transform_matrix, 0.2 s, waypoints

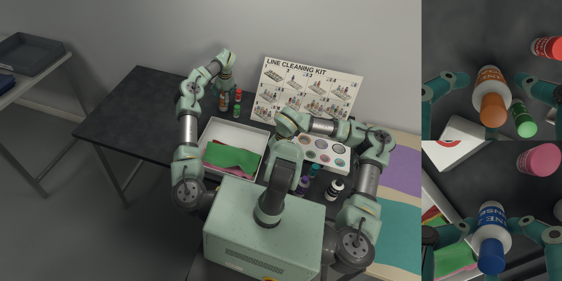R 387 6 77, 0 0 -100, -87 -49 0, 37, tips 0 -27 146, 23 14 146, -22 13 146. L 686 321 77, 16 3 -99, 85 -51 12, 60, tips 0 38 147, 33 -19 147, -33 -19 147. Base. Camera -291 33 946, 61 22 -76, 35 -94 0
right matrix: 0.489 -0.872 0.001 0.387 -0.872 -0.489 0.001 0.006 0.000 -0.001 -1.000 0.077; gripper: 0.037; thumb: 0.000 -0.027 0.146; index: 0.023 0.014 0.146; middle: -0.022 0.013 0.146
left matrix: 0.497 0.853 0.156 0.686 0.861 -0.508 0.032 0.321 0.107 0.118 -0.987 0.077; gripper: 0.060; thumb: 0.000 0.038 0.147; index: 0.033 -0.019 0.147; middle: -0.033 -0.019 0.147
base: 0.000 0.000 0.000

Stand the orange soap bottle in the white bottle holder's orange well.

right matrix: 0.489 -0.872 0.001 0.388 -0.872 -0.489 0.001 0.006 0.000 -0.001 -1.000 0.088; gripper: 0.022; thumb: 0.000 -0.009 0.138; index: 0.001 0.000 0.134; middle: -0.002 0.001 0.135
left matrix: 0.505 0.849 0.154 0.687 0.858 -0.513 0.017 0.320 0.094 0.124 -0.988 0.077; gripper: 0.039; thumb: 0.000 0.025 0.147; index: 0.022 -0.013 0.147; middle: -0.022 -0.013 0.147
